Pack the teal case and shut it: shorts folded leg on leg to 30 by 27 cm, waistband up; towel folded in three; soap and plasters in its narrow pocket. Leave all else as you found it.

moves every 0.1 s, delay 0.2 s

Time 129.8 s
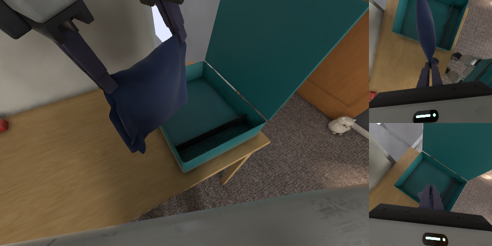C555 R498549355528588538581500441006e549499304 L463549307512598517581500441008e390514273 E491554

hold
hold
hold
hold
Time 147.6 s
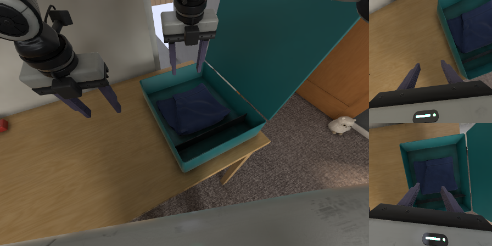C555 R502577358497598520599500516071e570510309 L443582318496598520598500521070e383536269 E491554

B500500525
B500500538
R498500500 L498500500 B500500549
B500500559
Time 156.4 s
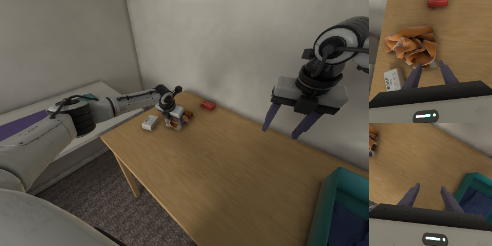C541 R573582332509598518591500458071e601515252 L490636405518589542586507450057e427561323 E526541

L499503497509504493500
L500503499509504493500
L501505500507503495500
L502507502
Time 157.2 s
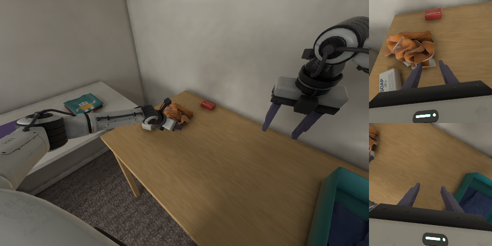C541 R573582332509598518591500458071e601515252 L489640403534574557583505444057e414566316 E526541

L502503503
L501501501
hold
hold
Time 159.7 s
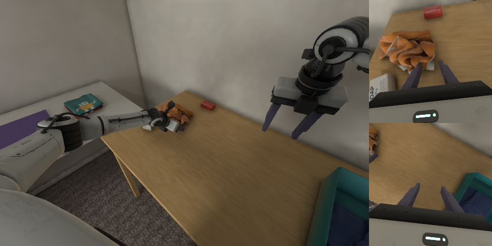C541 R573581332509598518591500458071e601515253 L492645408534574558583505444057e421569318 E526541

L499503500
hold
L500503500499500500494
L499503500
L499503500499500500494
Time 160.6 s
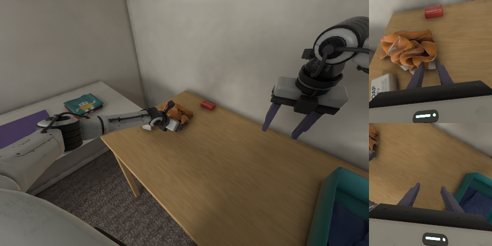C541 R573581332509598518591500458071e601515253 L491645409534574558583506444034e421569318 E526541

hold
L499504499499500500494
L499504500
L499504500499500500494
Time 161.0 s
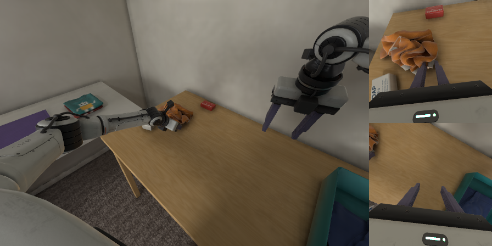C541 R573581332509598518591500458071e601515253 L491645409534574558583505445023e421569318 E526541

hold
L500504499500500500494
hold
L501504498499501500496
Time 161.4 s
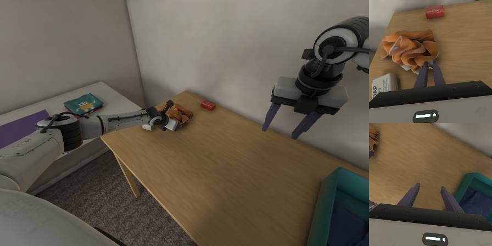C541 R573581332509598518591500458071e601515253 L490645409534574558583505445011e421569318 E526541

hold
L500504499499500500497
hold
hold
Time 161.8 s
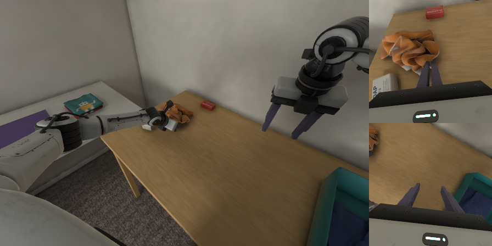C541 R573581332509598518591500458071e601515253 L490645409534574558583505444005e420569318 E526541

L500504499
L500503499
L501497498498501500500
L502490498498502499500
L503482499498503497500e493488503
L503476498498503497500
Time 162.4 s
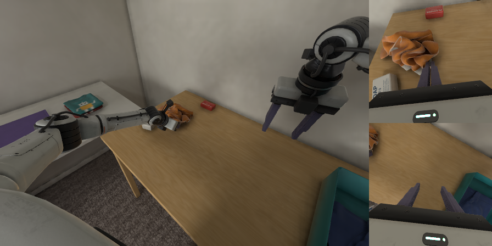C541 R573582332509598518591500458071e601515252 L491644408535574557583504444005e420568318 E526541

L504474497498502498500
L504475497499501499500
L503476496
L504476495
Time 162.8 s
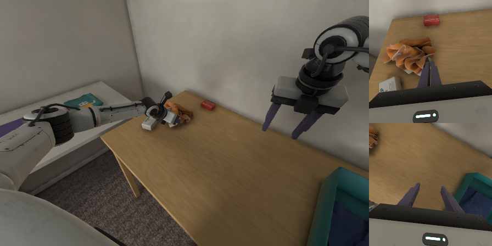C541 R573581332509598518591500458071e601515252 L492634408539574554581500441005e417563319 E526541

L505476494
L505476492
L505476491
L505477491
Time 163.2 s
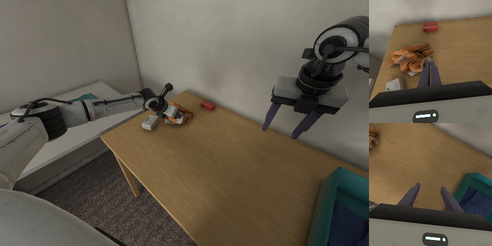C541 R573581332509598518591500458071e601515252 L494623405539574554581500441005e413559319 E526541

L507478489
L507479489e496489501
L505484491
L504489494
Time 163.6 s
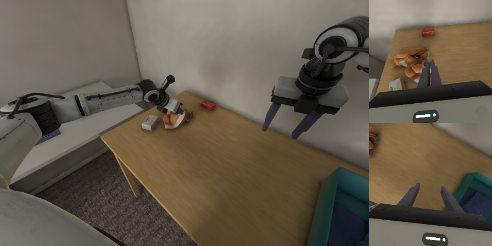C541 R573581332509598518591500458071e601515252 L497613400539574554581500441005e411556318 E526541

L502495497
hold
hold
hold
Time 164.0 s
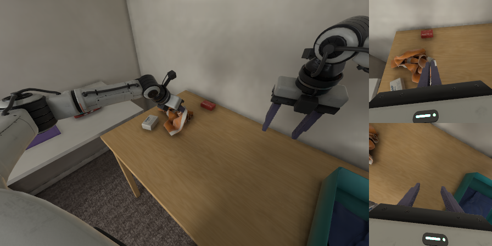C541 R573581332509598518591500458071e601515252 L498608398539574554581500441005e410553319 E526541

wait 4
L505491495500502500500
L509480491500503500500
L512470487500504500500
L515465485499505500500
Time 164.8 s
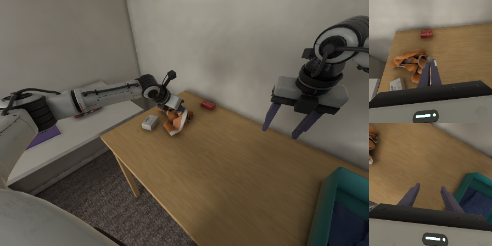C541 R573581332509598518591500458071e601515252 L499607397540574554580500440005e410553319 E526541

L516464484499505500500
L516463484500505500500
L516463484500505500500
L516463483500505500500
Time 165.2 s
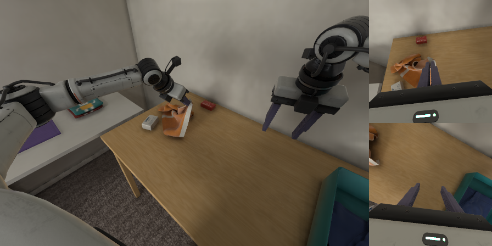C541 R573581332509598518591500458071e601515252 L505593391543575551576500435005e410548320 E526541

L516464483500505500500e506485504
L515463484500506500500e507484504
L515463483499508500500e508486504
L516463482499510499500e508486504
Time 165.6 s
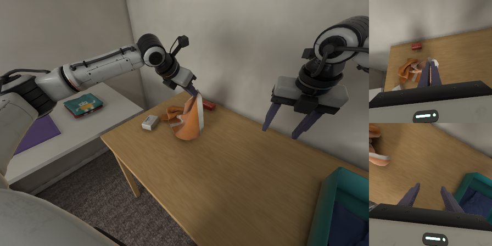C541 R573581332509598518591500458071e601515252 L511576384547574548571500429005e413543321 E526541

L515462481500511500500
L513460479500512500500
L512461478500511500500
L511462478500511500500
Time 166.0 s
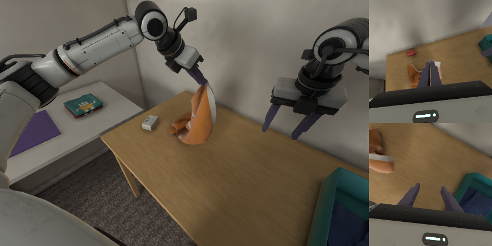C541 R573582331509598518591500458071e601515252 L518560376553574540560500420005e417537323 E526541

L510463478500511500500
L510463478500512500500
L508464479500512500500
L507467480500511499500e510483500
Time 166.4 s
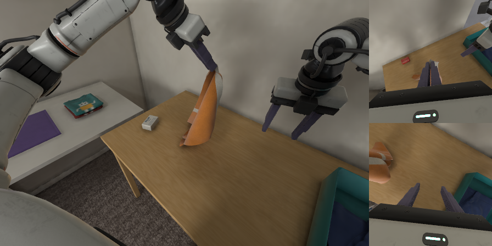C541 R573582332509598518591500458071e601515252 L523543366559575530545500411005e422530324 E526541

L506469481500511499500
L505470481500512499500
L504471481500513498500
L503472482500512498500
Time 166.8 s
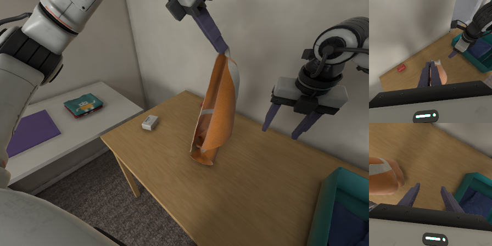C541 R573582332509598518591500458071e601515252 L526527357564574519529500404005e426523325 E526541

L502473482500512499500
L501473482500512499500
L501474481500512499500
L500476481500512498500
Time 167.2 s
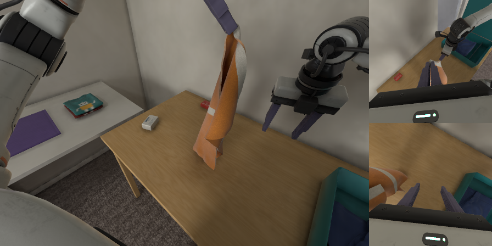C541 R573581332509598518591500458071e601515252 L528515348568573507510500401004e431518324 E526541

L498477482500512498500
L497479484500512499500
L498484488500509499500
L499490492500506499500
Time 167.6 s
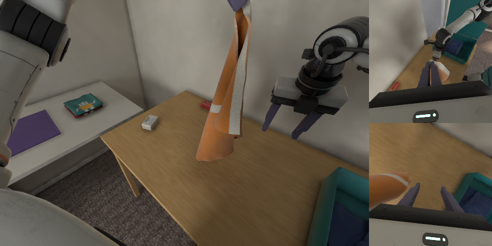C541 R573582332509598518591500458071e601515252 L527504340570571494491500400004e436513323 E526541

L499495496
L499498499500501500500
hold
hold
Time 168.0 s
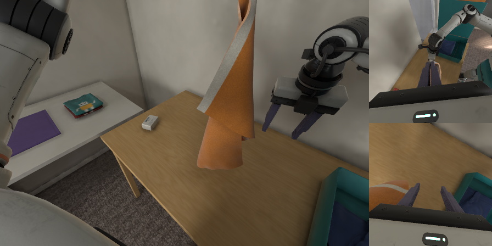C541 R573582332509598518591500458071e601515252 L526499336570571487482500402004e439510323 E526541

hold
E499500
E486493
E460481
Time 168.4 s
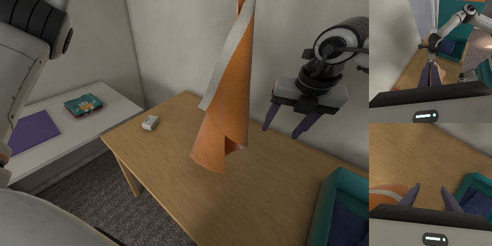C541 R573582332509598518591500458071e601515252 L526499336569571487481500402004e439510323 E526541

E435468
E425464
E439470
hold
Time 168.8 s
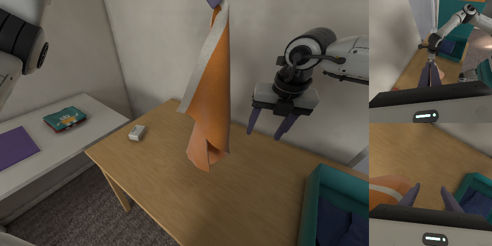C538 R558583340506598519596500471071e597516265 L511500338571571496495500400004e427511313 E518537

hold
hold
hold
hold
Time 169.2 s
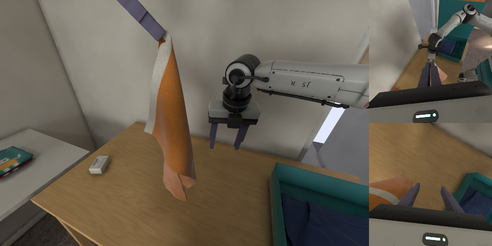C532 R534585349502598520600500491071e587519284 L488502337570571511516500401004e411514295 E506532

hold
hold
hold
hold
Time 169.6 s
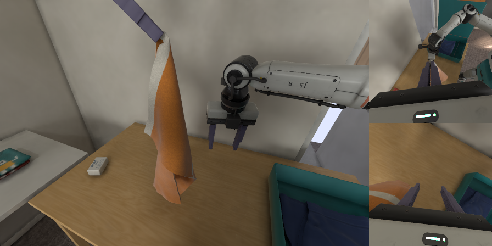C532 R533585349502598520600500491071e587519284 L488502337570571511516500401004e410514295 E506531

hold
hold
hold
hold
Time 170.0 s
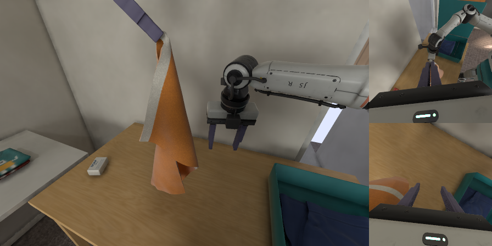C532 R533585349502598520600500491071e587519284 L488502337570571511516500401004e410514295 E506531

hold
hold
hold
hold
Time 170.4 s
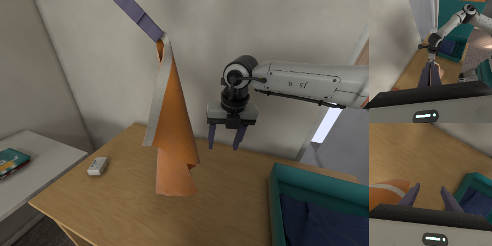C532 R533585349502598520600500491071e587519284 L488502337570571511516500401004e410514295 E506531

hold
hold
hold
hold
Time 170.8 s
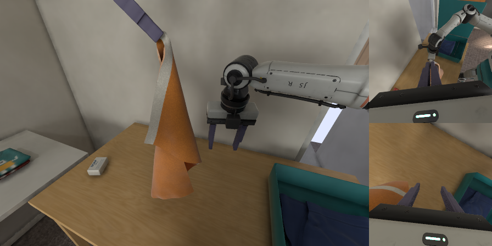C532 R533585349502598520600500491071e587519284 L488502337570571511516500401004e410514295 E506531

hold
hold
hold
hold
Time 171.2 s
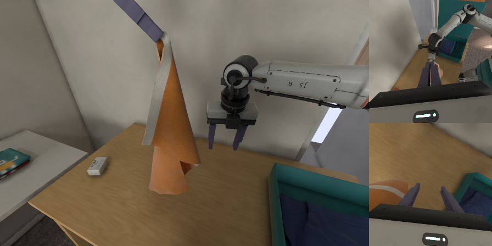C532 R533585349502598520600500491071e587519284 L488502337570571511516500401004e410514295 E506531

hold
hold
hold
hold
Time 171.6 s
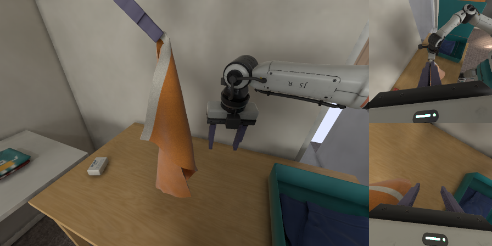C532 R533585349502598520600500491071e587519284 L488502337570571511516500401004e410514295 E506531

hold
hold
hold
hold
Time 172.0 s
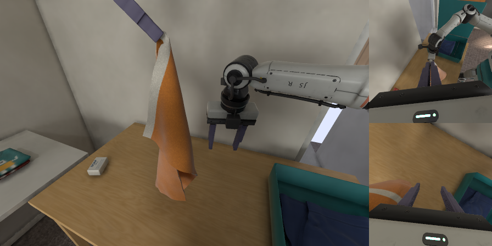C532 R533585349502598520600500491071e587519284 L488502337570571511516500401004e410514295 E506531

hold
hold
hold
hold
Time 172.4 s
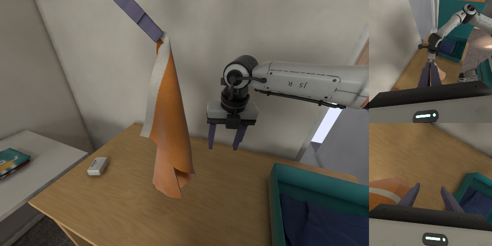C532 R533585349502598520600500491071e587519284 L488502337570571511516500401004e410514295 E506531

hold
hold
hold
hold
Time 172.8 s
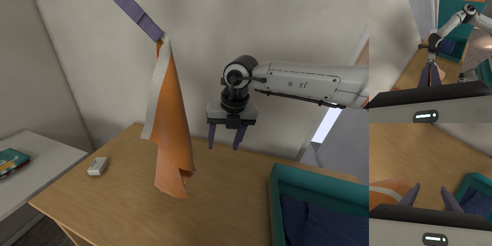C532 R533585349502598520600500491071e587519284 L488502337570571511516500401004e410514295 E506531

hold
hold
hold
hold
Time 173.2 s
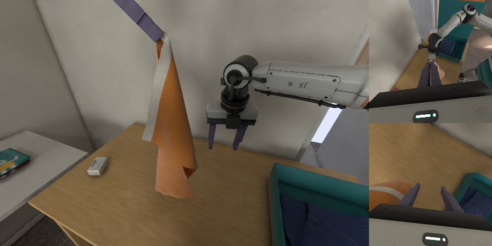C532 R533585349502598520600500491071e587519284 L488502337570571511516500401004e410514295 E506531

hold
hold
hold
hold
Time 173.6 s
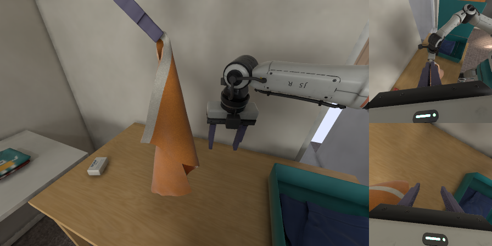C532 R533585349502598520600500491071e587519284 L488502337570571511516500401004e410514295 E506531

hold
hold
hold
hold
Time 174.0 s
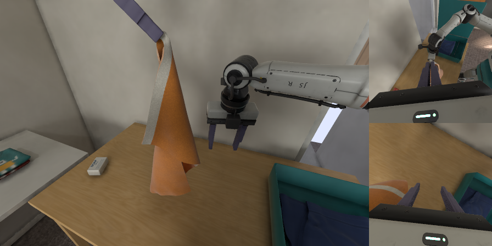C532 R533585349502598520600500491071e587519284 L488502337570571511516500401004e410514295 E506531

hold
hold
hold
hold
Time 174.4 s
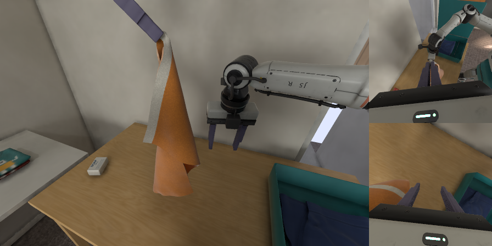C532 R533585349502598520600500491071e587519284 L488502337570571511516500401004e410514295 E506531

hold
hold
hold
hold
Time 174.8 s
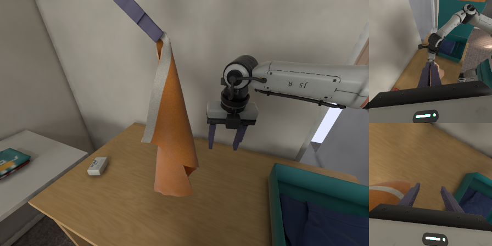C532 R533585349502598520600500491071e587519284 L488502337570571511516500401004e410514295 E506531

hold
hold
hold
hold
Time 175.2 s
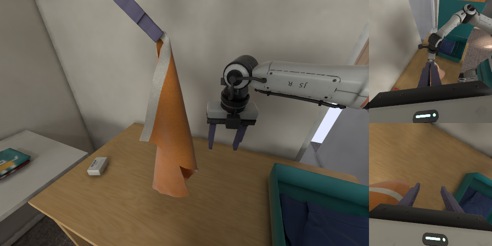C532 R533585349502598520600500491071e587519284 L488502337570571511516500401004e410514295 E506531

hold
hold
hold
hold
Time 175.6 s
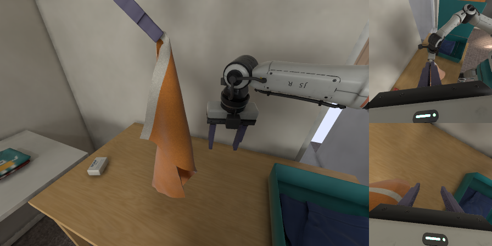C532 R533585349502598520600500491071e587519284 L488502337570571511516500401004e410514295 E506531

hold
hold
hold
hold
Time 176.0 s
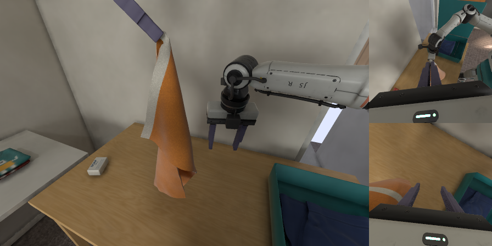C532 R533585349502598520600500491071e587519284 L488502337570571511516500401004e410514295 E506531

hold
hold
L499500502500497500500e496498497
L498500504500493500500
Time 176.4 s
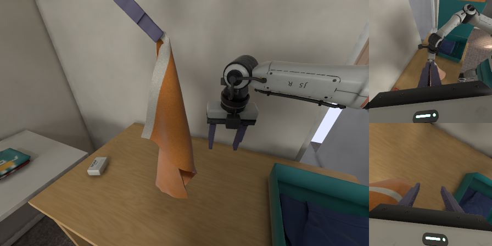C532 R533585349502598520600500491071e587519284 L488502337570571511516500401004e410514295 E506531

L497500506500490500500
L496500508500488500500
L495500509500488499500
L495501508500488500500
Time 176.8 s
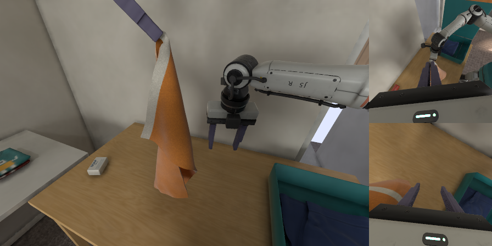C532 R533585349502598520600500491071e587519284 L487502339568571518525500403004e408513293 E506531

L495501508500487500500
L495500508501487500500
L495500508501488500500
L495501507500488500500
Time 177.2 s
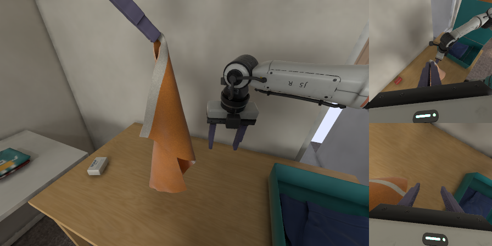C532 R533585349502598520600500491071e587519284 L485503343564571530544500410004e405513292 E506531

L495501507500487500500
L495501508500487500500
L495501507500487500500
L495501507500487500500e497494495
